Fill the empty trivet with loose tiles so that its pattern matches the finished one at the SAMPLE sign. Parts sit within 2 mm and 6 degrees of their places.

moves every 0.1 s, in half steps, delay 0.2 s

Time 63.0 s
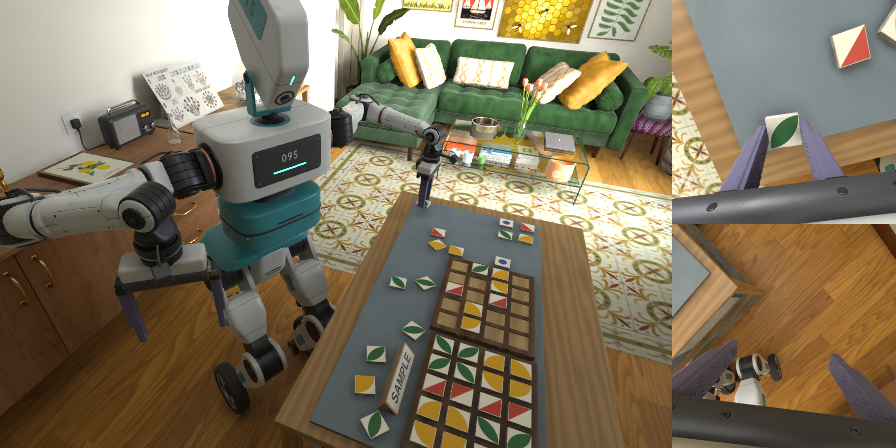C535 R432649373500600500404500472128e363602393 L585692560500600500452500412044e526619606

L521498385500496500500e594494454
L522500382500494500500e598486443
L521500381497494501500e593482435
L521500381498496499500
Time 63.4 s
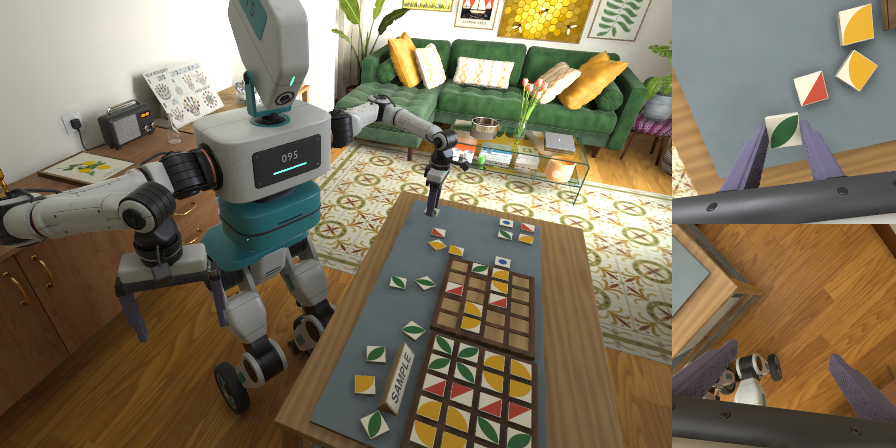C535 R432649373500600500404500472128e363602393 L589691536500600501455501410044e546617596

L522498382498496499500
L521500381498494499500
L522502382498494499500
L521504385498496499500
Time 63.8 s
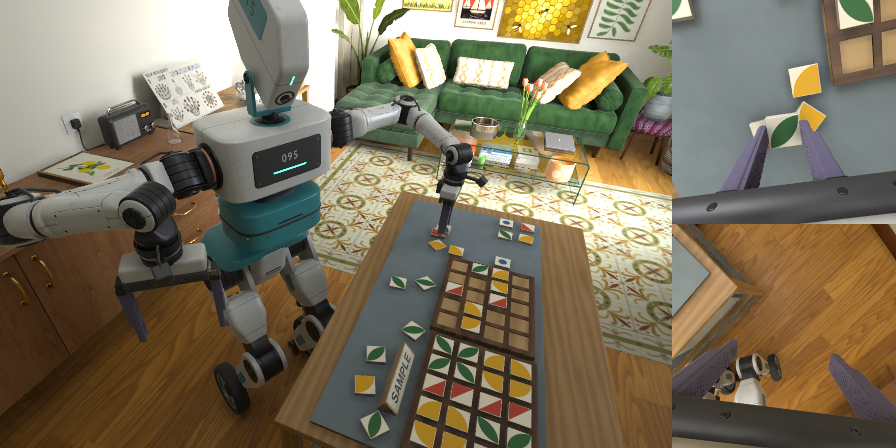C535 R432649373500600500404500472128e363602393 L593691513500600501458500409044e565611578

L519506396498496499500
L517510413498496499500e532490419
L512510442e519492442
L505510471
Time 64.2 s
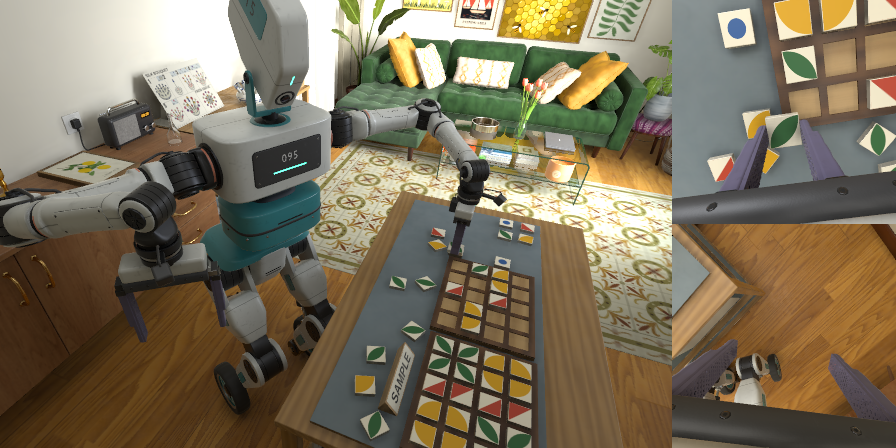C535 R432649373500600500404500472128e363602393 L598692489500600501462500408044e576608557

L501506489
L501502498
hold
hold
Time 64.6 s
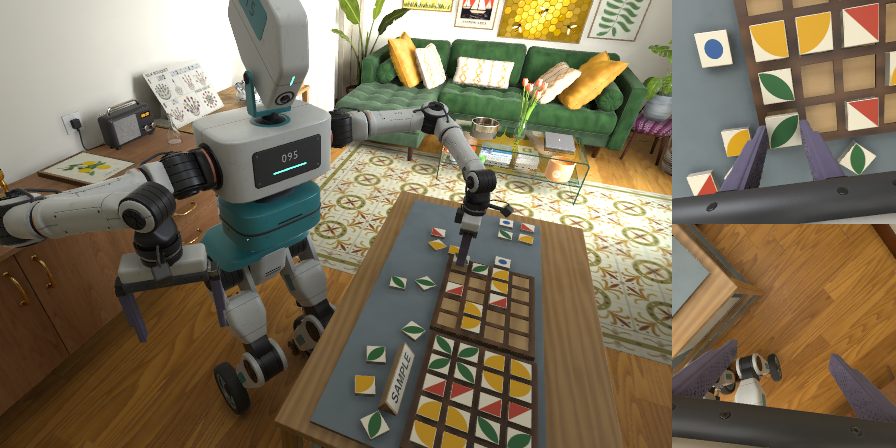C535 R432649373500600500404500472128e363602393 L599694483500600500462500407044e577608553

hold
L499510502500498500500
L499518502
L500520500
L501518498
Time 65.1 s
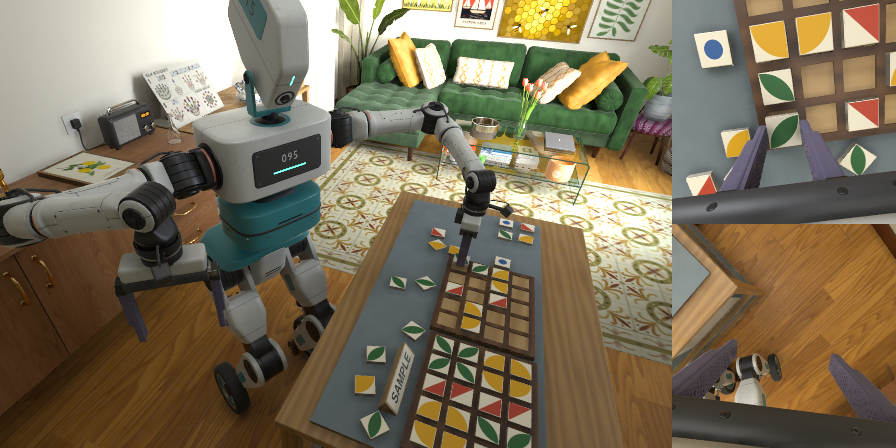C535 R432649373500600500404500472128e363602393 L599695483500600500463500407044e577609553

L500514500
L500510500
L500506500
hold
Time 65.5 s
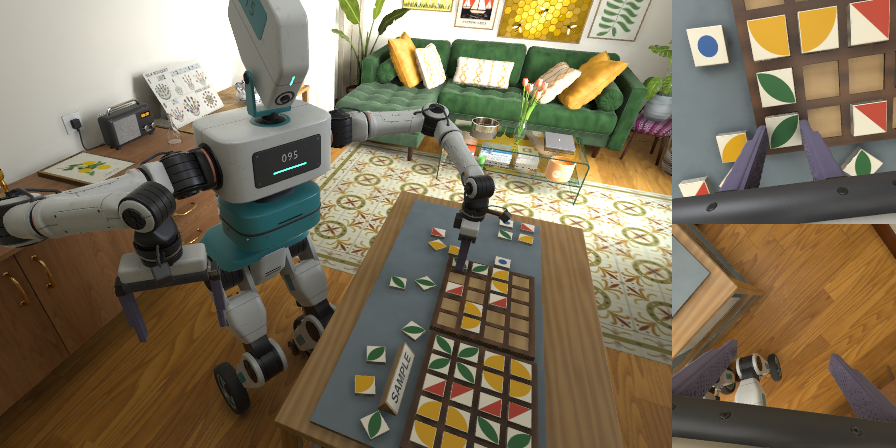C535 R432649373500600500404500472128e363602393 L599699483500600500463500407044e577610552

hold
L500502500500500500510
L500502500500500500503
hold
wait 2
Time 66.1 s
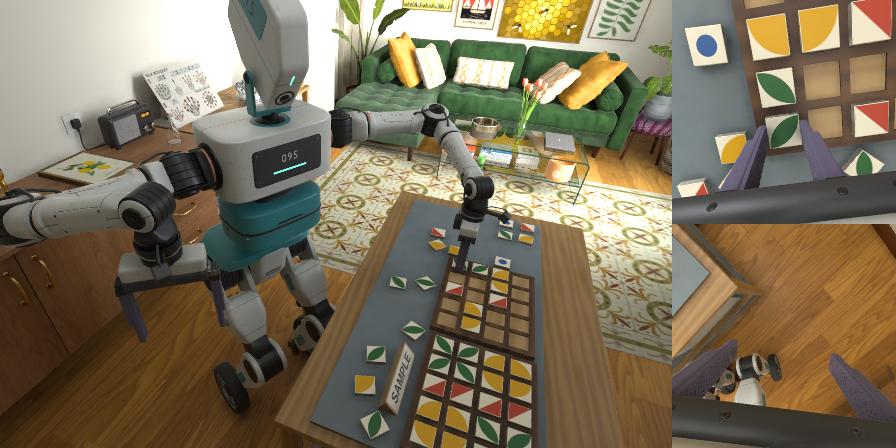C535 R432649373500600500404500472128e363602393 L599699483500600500463500407047e577610552

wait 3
L500494500
L500486500
L499482502
L498480508500504500500
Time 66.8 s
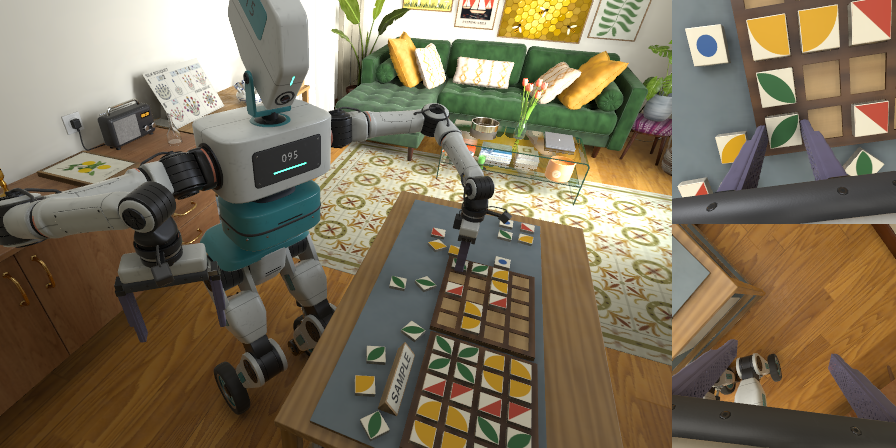C535 R432649373500600500404500472128e363602393 L599698483500600500463500407047e577609552

L490484526500520500500
L482492549500540500508
L469498579500562500500
L461502598500578500500
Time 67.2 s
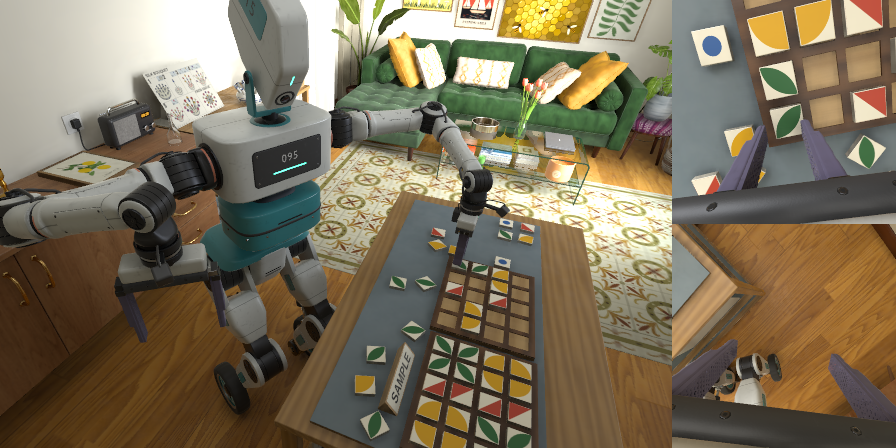C535 R432649373500600500404500472128e363602393 L596695491500600500444500417047e575609559

L462504593502576501500
L469506576502562501500
L480506548502540501500
L489504524502520501500
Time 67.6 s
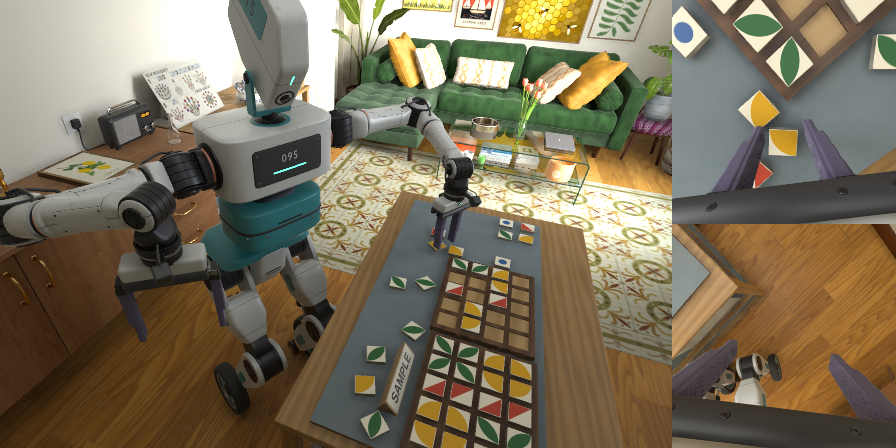C535 R432649373500600500404500472128e363602393 L588696510500600500411500455055e565612578

L497502510
hold
hold
hold
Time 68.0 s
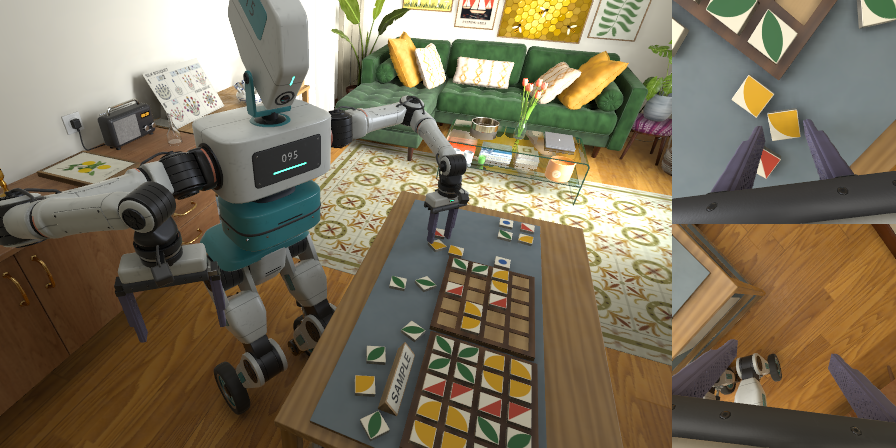C535 R432649373500600500404500472128e363602393 L587696512500600500408500460055e563612581

L501514498
L501526498
L498528499
L498524499500500500486
L500514500
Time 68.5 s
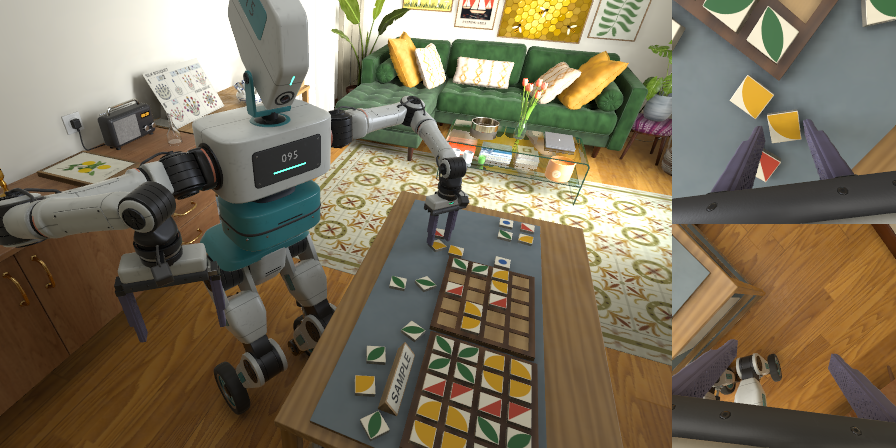C535 R432649373500600500404500472128e363602393 L587700511500600500408500460055e564612580

L502506501
L500502500
hold
hold
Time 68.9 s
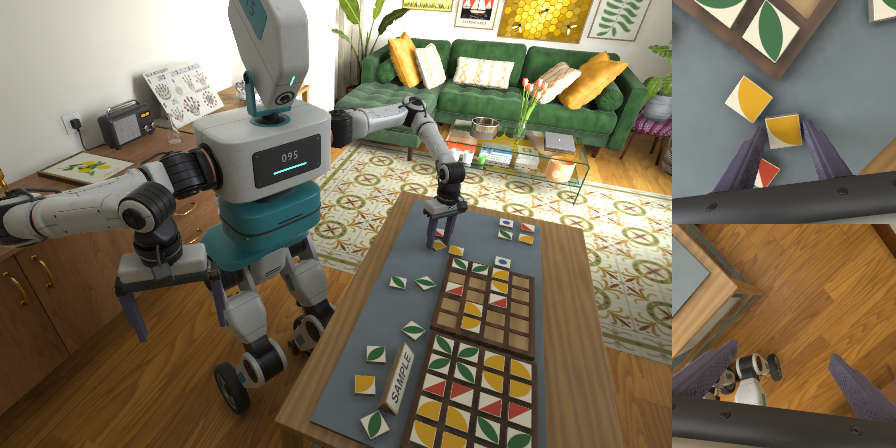C535 R432649373500600500404500472128e363602393 L587702511500600500408500460044e564613579

L500502500500500500496
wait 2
L500492500
L500480500
L500464500
L498454495500498500500
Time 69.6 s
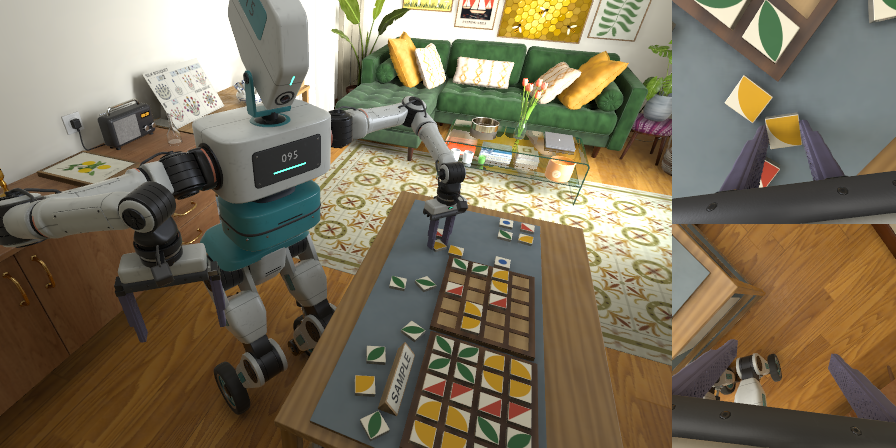C535 R432649373500600500404500472128e363602393 L587701511500600500408500460044e564612580

L497458473500492500500
L498470446500484500500
Re499500502 L496486417500474500500e545482431
L492494395500466500500
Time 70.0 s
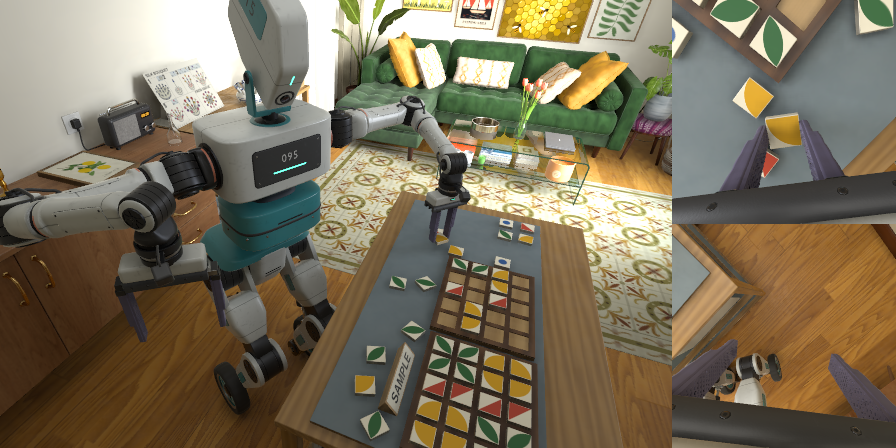C535 R432649373500600500404500472128e363602393 L587692505500600500411500454044e566611577

L491496385500462500500
L489502384498462499500
L490500382498462499500
L492500383498462499500
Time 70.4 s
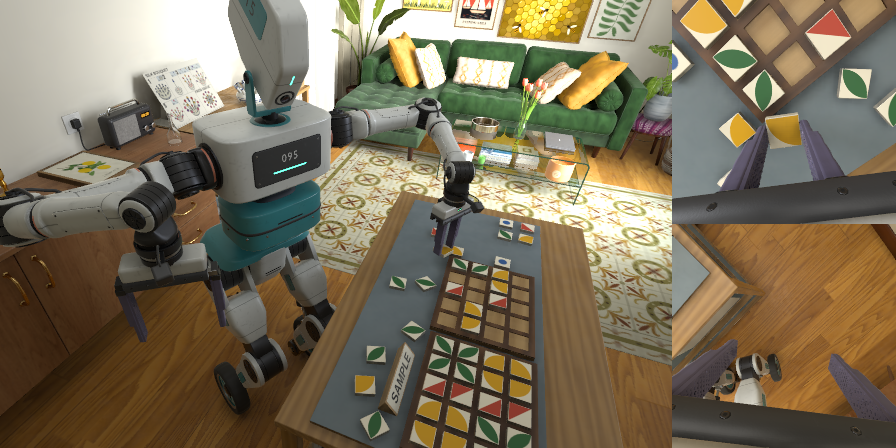C535 R432649373500600500404500472128e363602393 L585691482500600501427501432044e577607554

L492500383498464499500
L491502385498464499500
L491504397498466499500e494498400
L493508414498472499500e490502416
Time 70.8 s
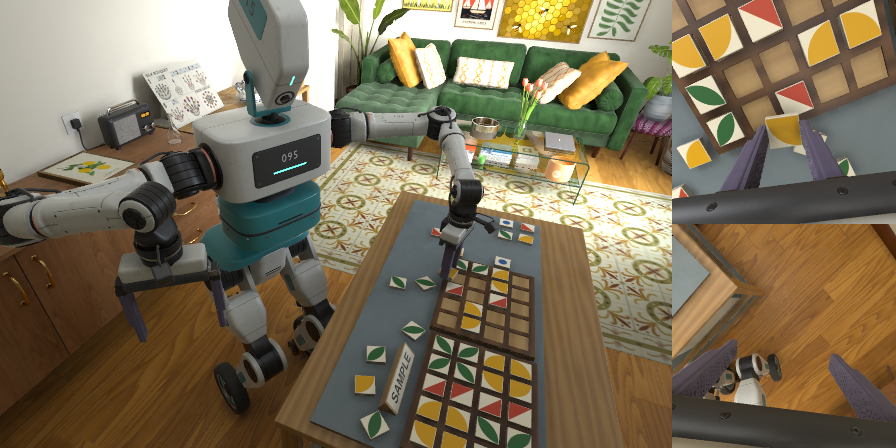C535 R432649373500600500404500472128e363602393 L583692456500600501449501414044e579607528

L497510443498482499500e491506447
L499510472498490499500e495504476
L501506489
hold
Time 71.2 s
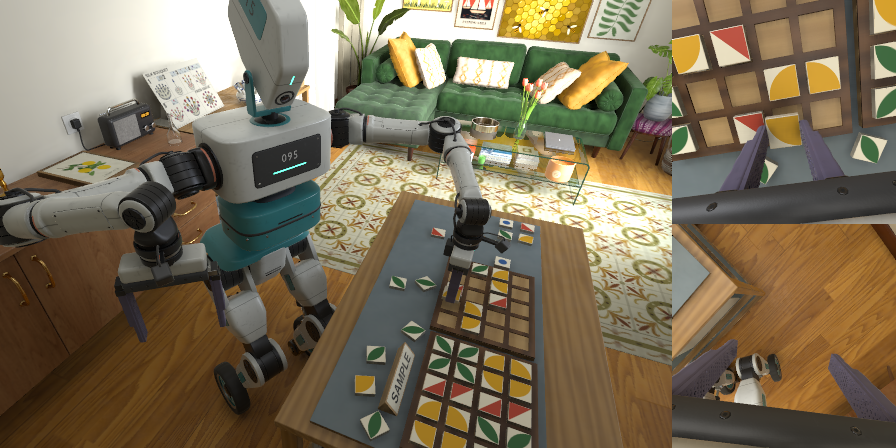C535 R432649372500600500404500472128e363602393 L582694443500600501463501407044e578608515

L500502500
hold
hold
hold
L502508501
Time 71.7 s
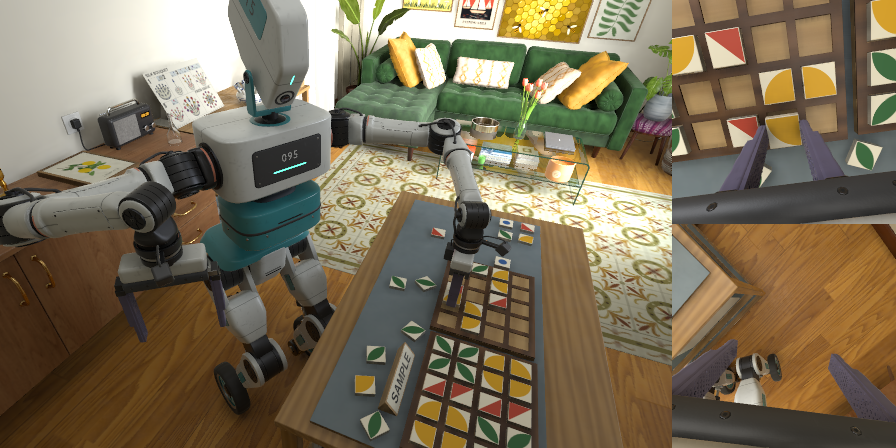C535 R432649373500600500404500472128e363602393 L582694442500600500463500407044e577608515

L502516501
L500520500
L500516500
L500514500
L500510500
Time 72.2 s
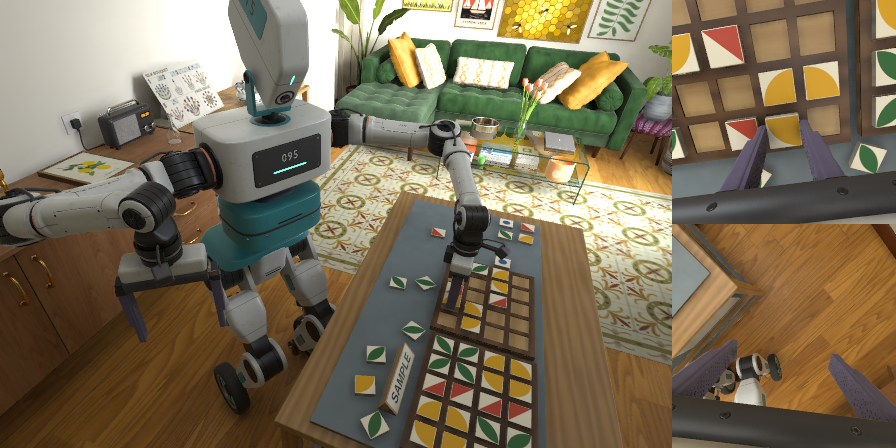C535 R432649373500600500404500472128e363602393 L582698442500600500463500407044e577610514

L500506500
hold
hold
L500500500500500500510
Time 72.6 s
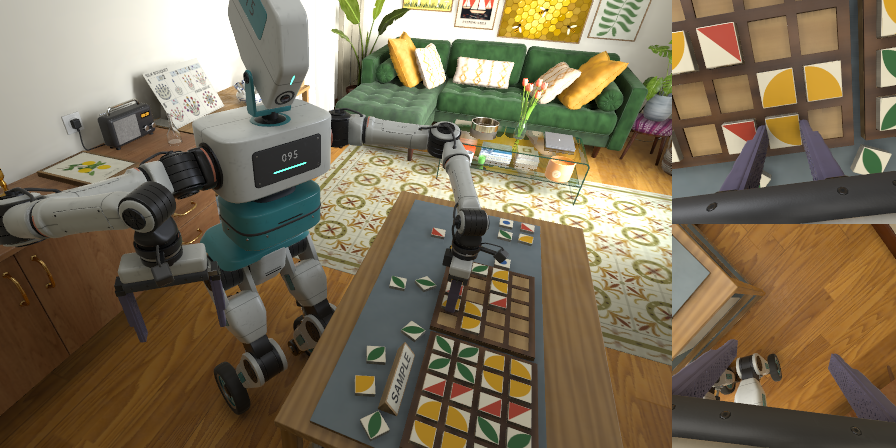C535 R432649373500600500404500472128e363602393 L582699442500600500463500407044e577610514

L500500500500500500503
hold
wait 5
L500494500
L500488500
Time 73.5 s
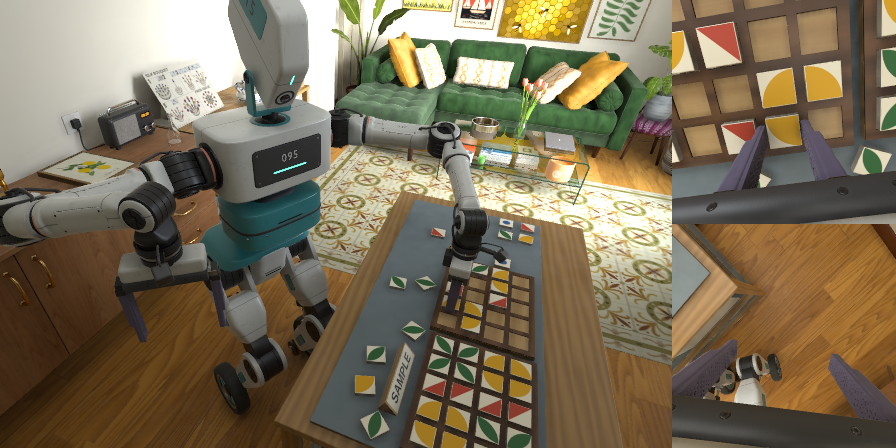C535 R432649373500600500404500472128e363602393 L582699442500600500463500407047e577610514

L500482500
L498480503500496500500
L492486514500484500500
L484492528500470500508
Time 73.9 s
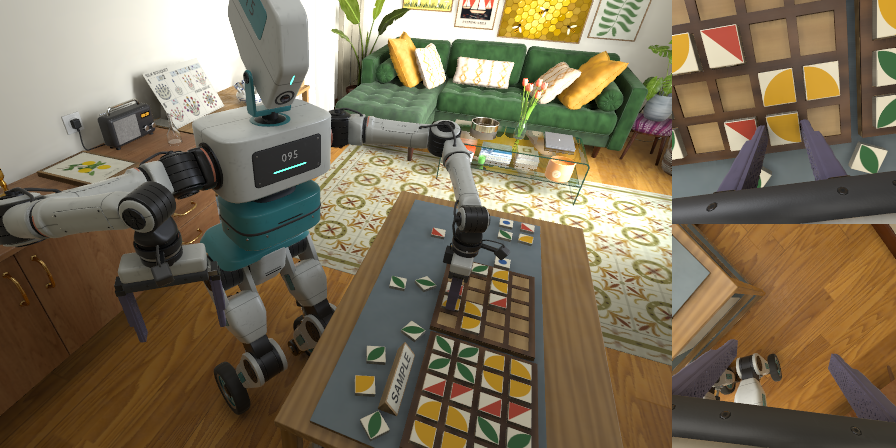C535 R432649373500600500404500472128e363602393 L582696443500600500464500407047e578609515

L475496545500454500500
L466500557499440502500
L463502562499434502500
L464502560502434501500e503490552
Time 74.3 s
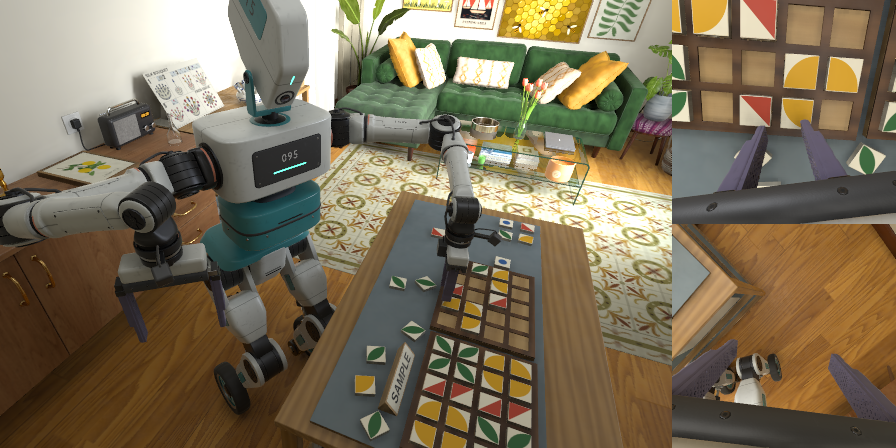C535 R432649373500600500404500472128e363602393 L576695453500600499503499400055e579608524

L471504552502442501500
L476506544502452501500
L484506528502470501500
L492504514502486501500
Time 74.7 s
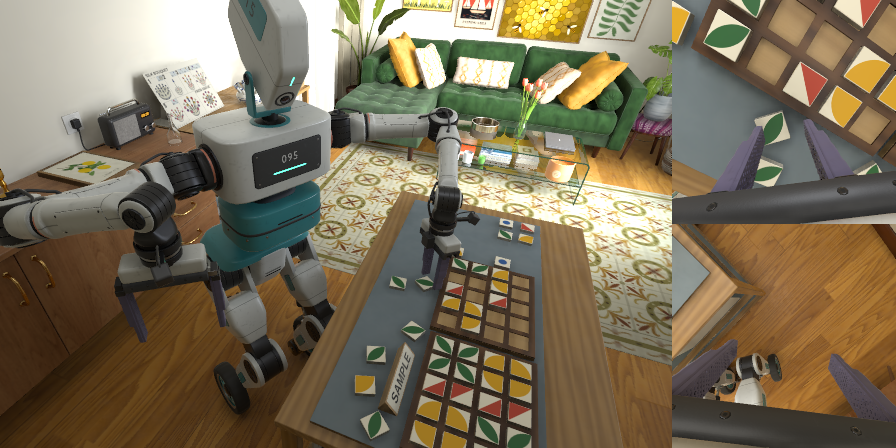C535 R432649373500600500404500472128e363603393 L570696464500600500541499409055e579607535

L497502505502494501500
hold
hold
hold
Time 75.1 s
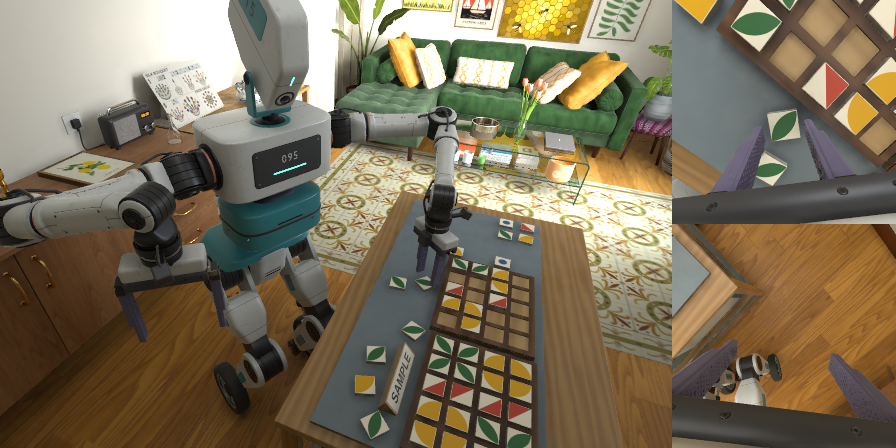C535 R432649373500600500404500472128e363603393 L569696465500600500545500411055e579607536

L498514499
L498526499
L500528500
L500522500500500500486
L500514500
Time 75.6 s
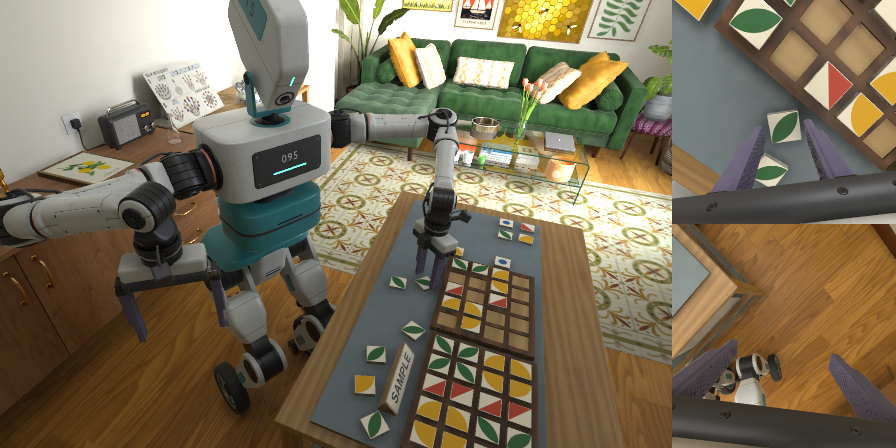C535 R432649373500600500404500472128e363603393 L569700465500600500545500411055e580609535

L501506498
hold
hold
hold
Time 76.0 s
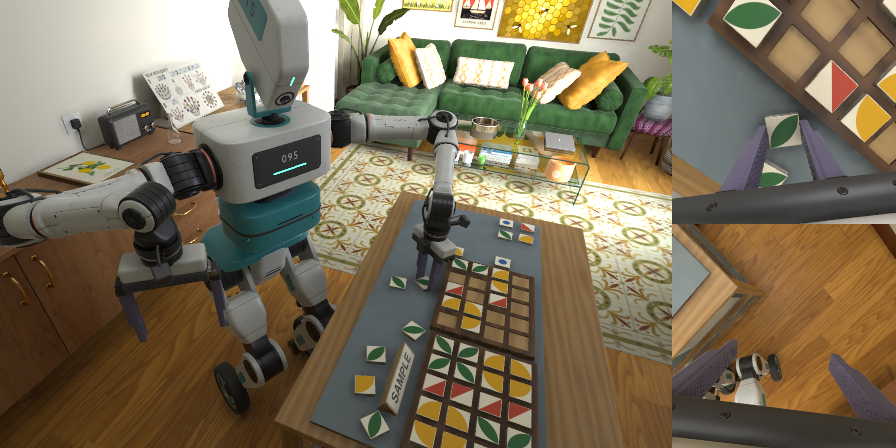C535 R432649373500600500404500472128e363603393 L569702465500600501545501411044e580609534

L500502500498500499496
hold
hold
L500494500
L500482500
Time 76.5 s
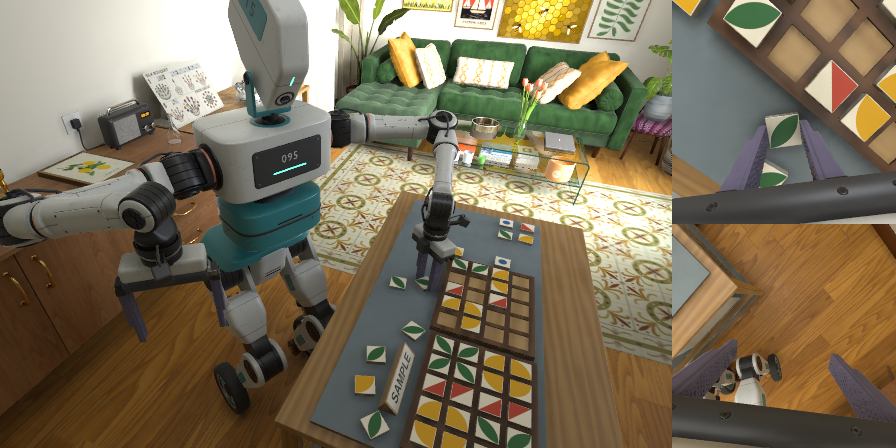C535 R432649373500600500404500472128e363603393 L569702465500600500545500411044e580609535

L501466498
L504458500500496500500
L520466505500482500500
L541480509501466503500
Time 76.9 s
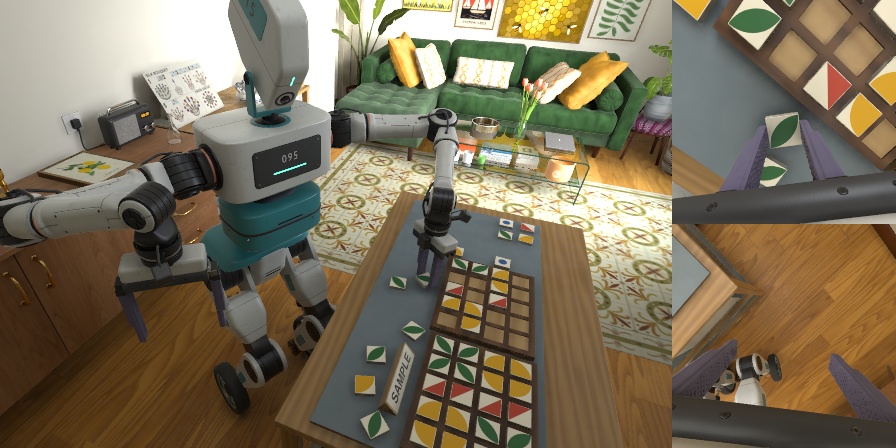C535 R432649373500600500404500472128e363603393 L569696465501600500546500411044e579607536

L566492514501446503500e498494515
L581498515500430500500e498492515
L581500515499430497500e499502513
L569502516501442498500e500504509
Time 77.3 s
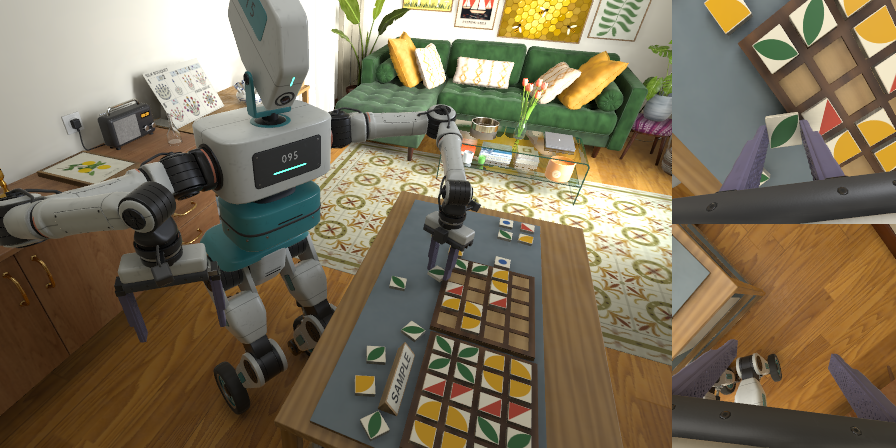C535 R432649373500600500404500472128e363603393 L585693468499600500580500441044e579606540

L547504510501462498500
L523504504501480498500
L508502502500492500500
L502502501
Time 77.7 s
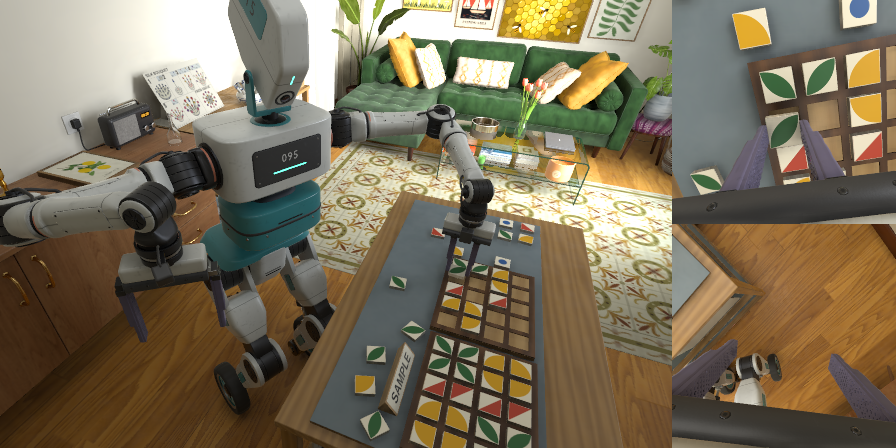C535 R432649373500600500404500472128e363602393 L593694470500600500593500463044e579607541

hold
hold
hold
hold
L500508500
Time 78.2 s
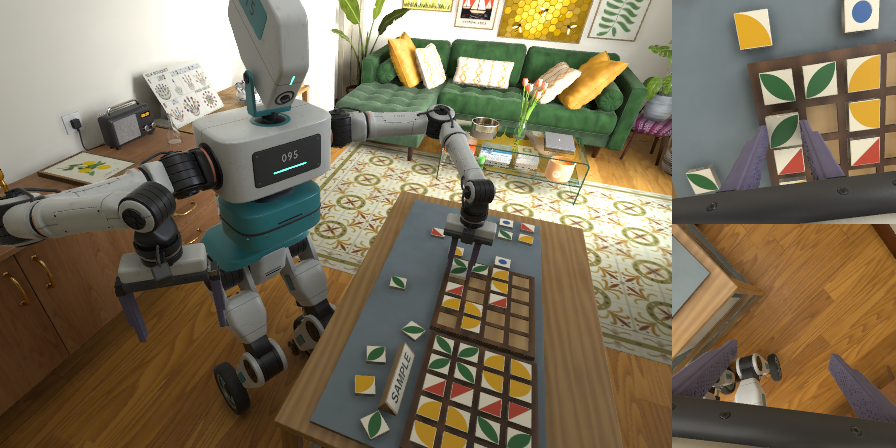C535 R432649373500600500404500472128e363602393 L593694470500600500593500463044e579607541

L501516498
L501518498
L500516500
L499514502
L500510500
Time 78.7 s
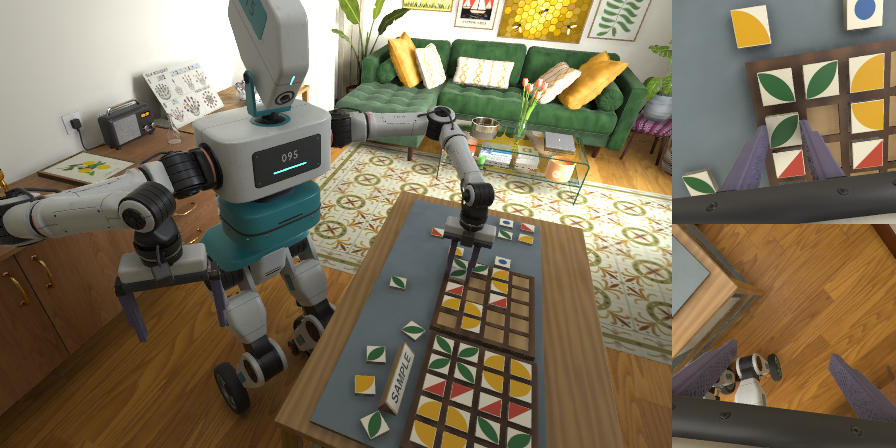C535 R432649373500600500404500472128e363602393 L593698470500600500593500463044e579608540

hold
L500502500
hold
L500500500
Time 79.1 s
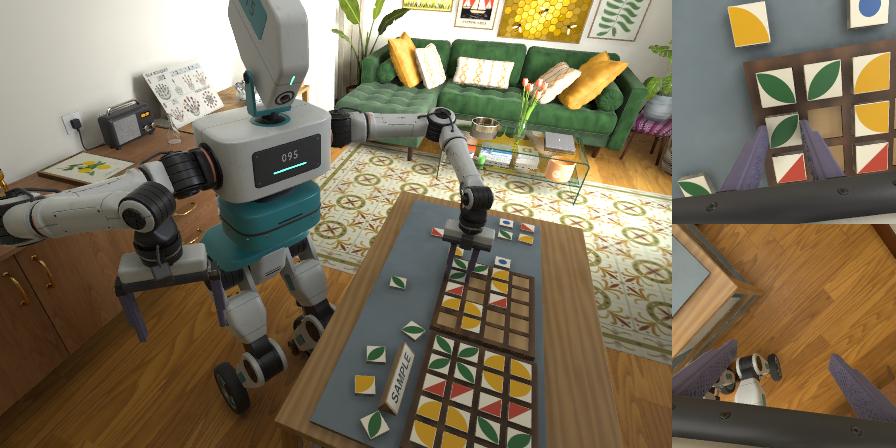C535 R432649373500600500404500472128e363602393 L593699470500600500593500463044e579609540

L500500500500500500510
L500500500500500500503
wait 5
L500494500
L500486500
L499478502
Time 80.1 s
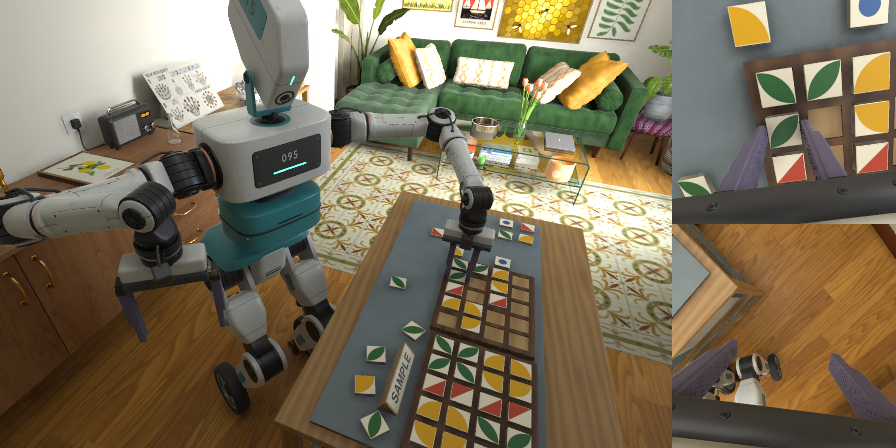C535 R432649373500600500404500472128e363602393 L593699470500600500593500463047e579609540

L499476506500500500508
L500482530500498500500
L501490556
L499496589500498500500
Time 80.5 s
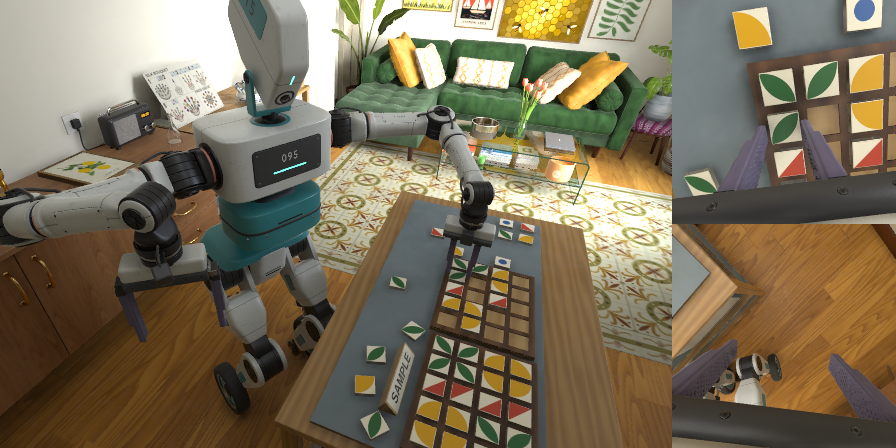C535 R432649372500600500404500472128e363602393 L593694472500600500593500463055e579607544

L497500615500498500500
L498502627500496500500
L498502627
L498504627502498501500
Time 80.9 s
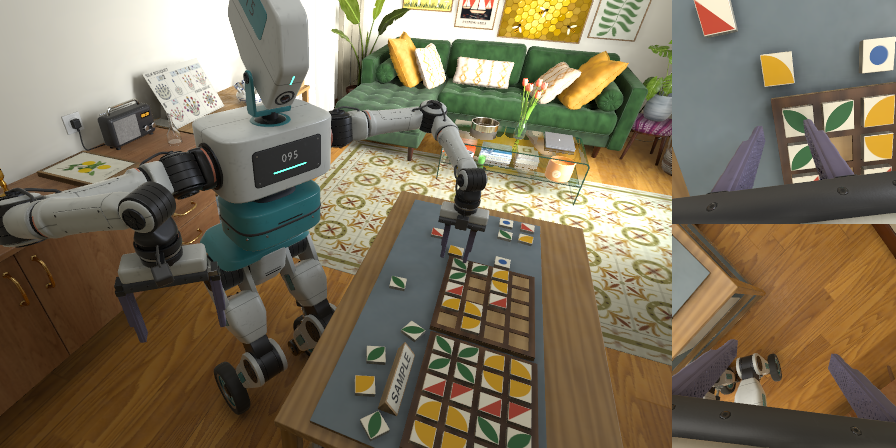C535 R432649373500600500404500472128e363602393 L593694492500600499594500465055e572609566

L498508623502498501500
L498510606502496501500
L498510586e444520556
L498508556
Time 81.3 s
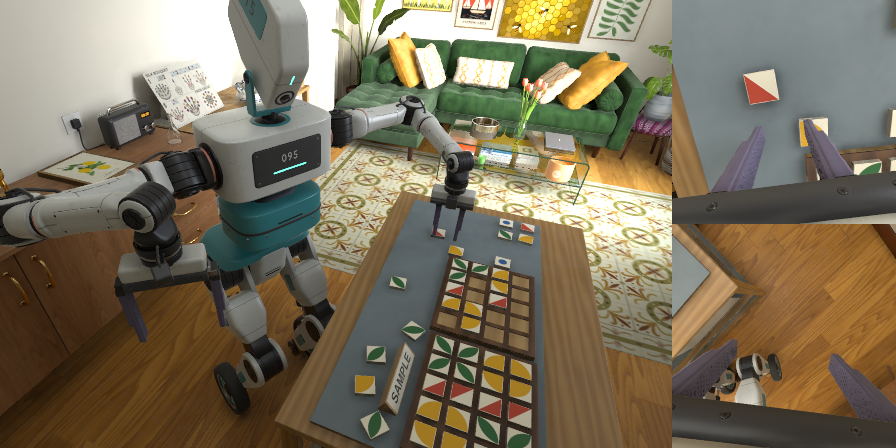C535 R432649373500600500404501472128e363602393 L592695519500600499594500467055e558613587

L499504527
L500502509
hold
hold
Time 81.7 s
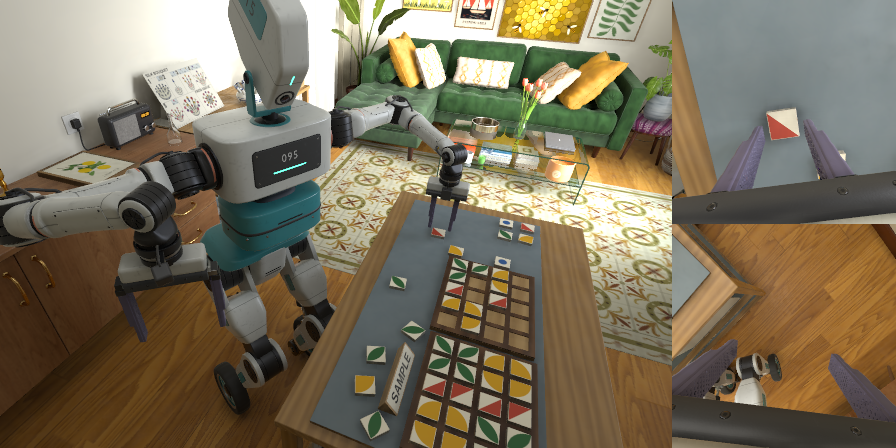C535 R432649373500600500404500472128e363602393 L592696529500600500595500468055e552616592

L500500500
L500502500
L500512500
L500524500
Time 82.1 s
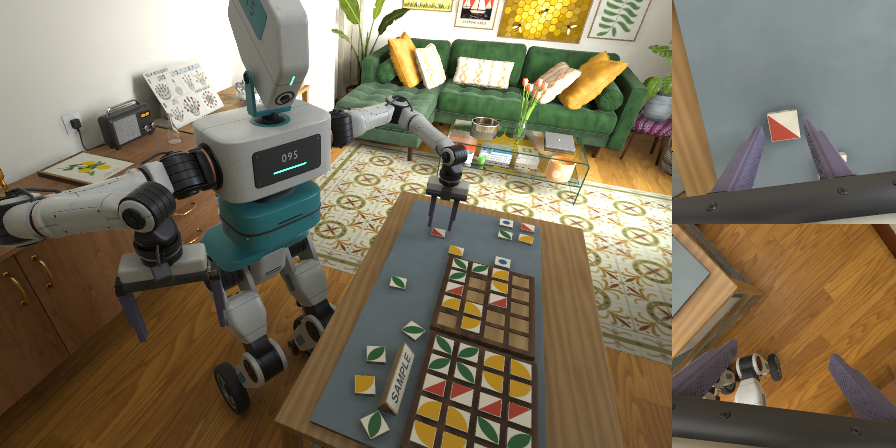C535 R432649373500600500404500472128e363602393 L592697529500600500595500468055e552615592

L500528500
L500524500500498500486
L500514500
L500506500
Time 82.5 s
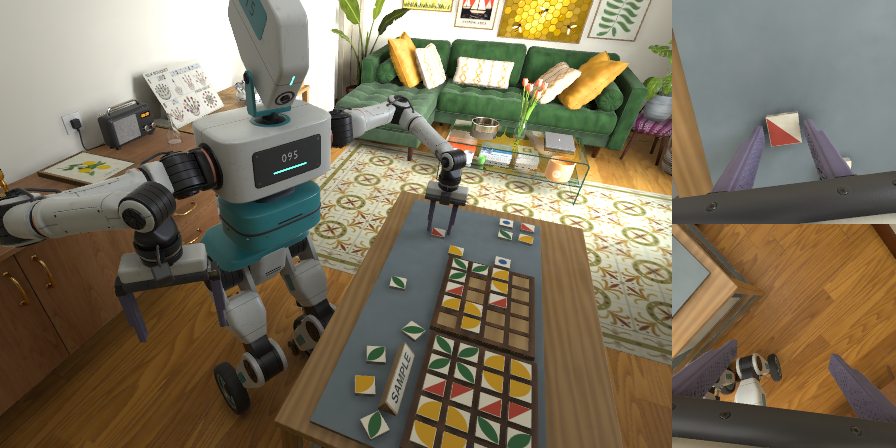C535 R432649373500600500404500472128e363602393 L592702529500600500595500468055e554615591

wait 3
L500500500500500500496
hold
hold
L500492500
L500480500
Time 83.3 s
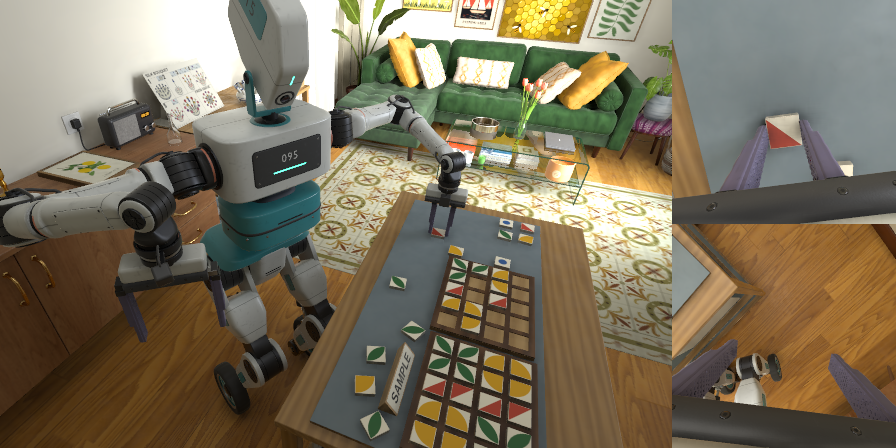C535 R432649373500600500404500472128e363602393 L592702529500600500595500468044e554615591

L499464497500502500500
L500454491500506500500
L503458470500518500500
L508468440500534500500
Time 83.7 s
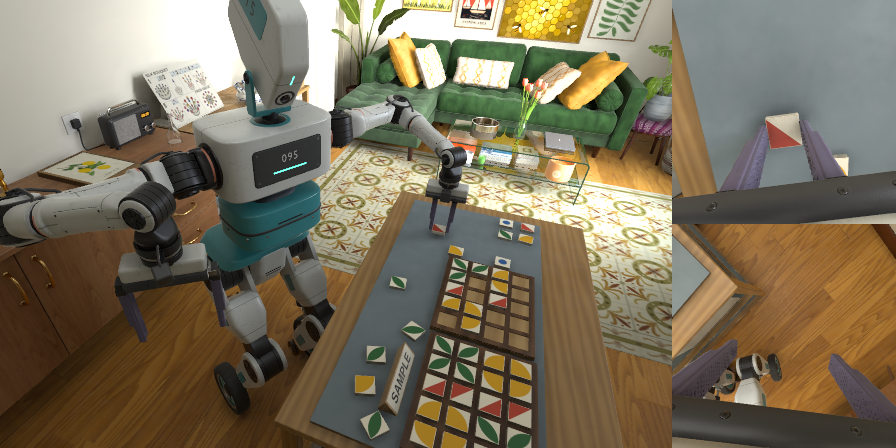C535 R432649373500600500404500472128e363602393 L592695528500600500594500466044e553615591

L513482407500554500500
L514494382500570500500
L514500368500578500500
L515500366498578499500e563474384
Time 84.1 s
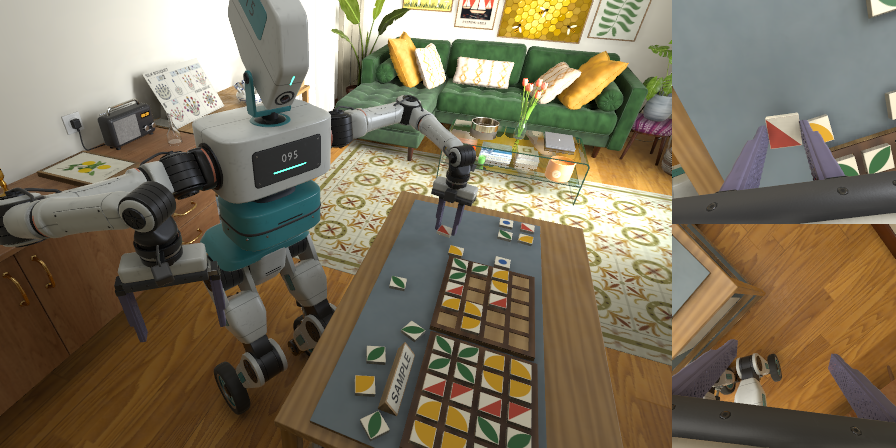C535 R432649373500600500404500472128e363602393 L594691510499600501575501434044e565611578

L517500367498578499500e550476381
L518498366497580498500e539484377
L518500366498580499500e526492375
L516502369498578499500e515498375
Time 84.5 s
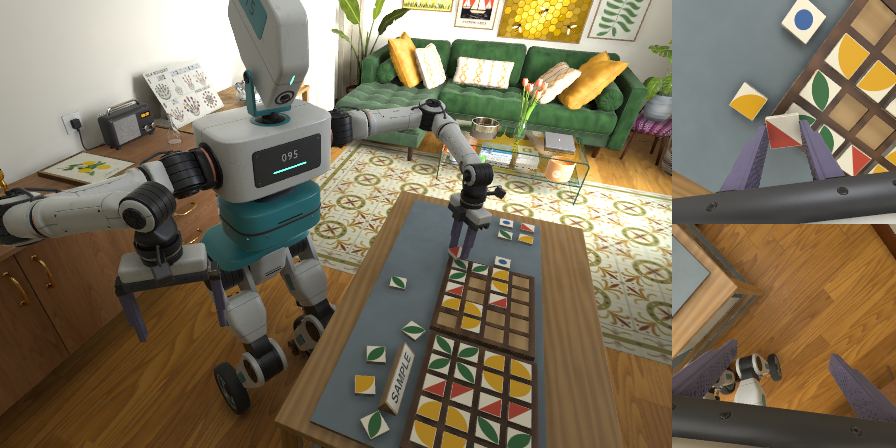C535 R432649373500600500404500472128e363602393 L598691480499600501524501403044e578607550

L514506382498570499500e504502383
L512510401497558498500
L510512437497538498500
L508512470498520499500
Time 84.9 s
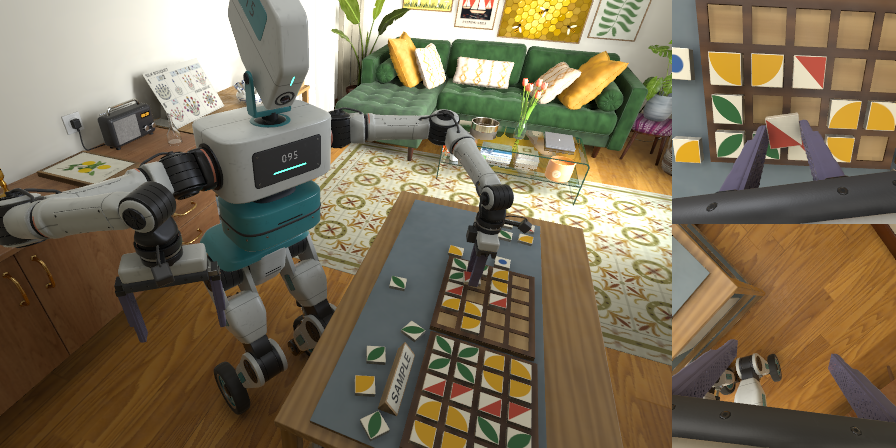C535 R432649372500600500404500472128e363602393 L600692455499600501471500404044e579607524

L506506490
L504502497
L502502501
hold
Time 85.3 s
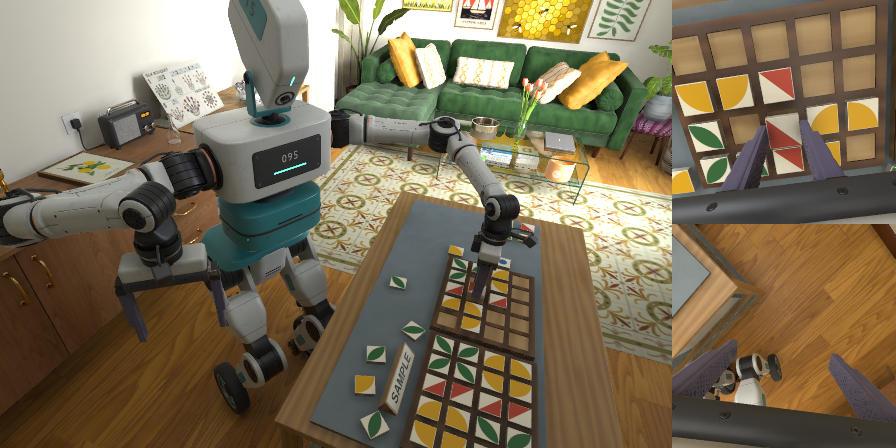C535 R432649373500600500404500472128e363602393 L601694450500600500463500407044e579609520

hold
hold
L500508500
L502516501
L502518501
